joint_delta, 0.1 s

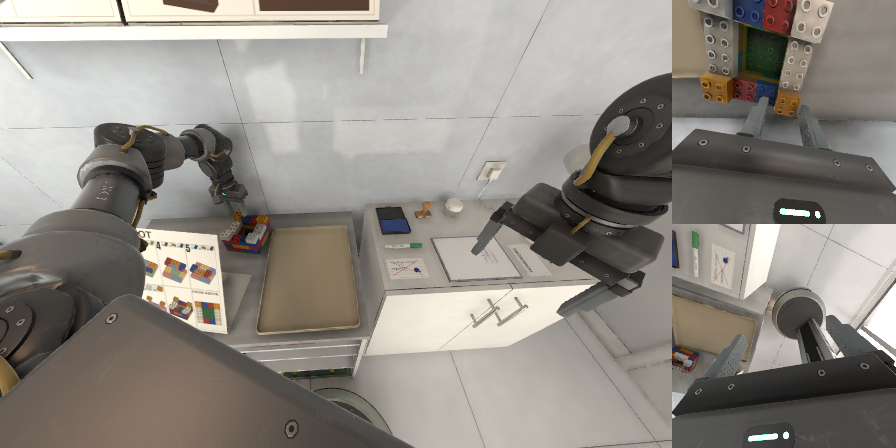R joints 136 24 -103 128 -68 36 -133, 381 -145 404, 0 0 -100, -51 -86 0, 110. L joints 90 52 -121 50 -65 19 107, 543 616 99, 0 0 -100, -25 97 0, 42. Torso joints 750. Base. Camera 124 32 686, 63 27 -73, 39 -92 0

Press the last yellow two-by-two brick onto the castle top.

R500501500500500500499500 L533506528572462460547500 B500500500
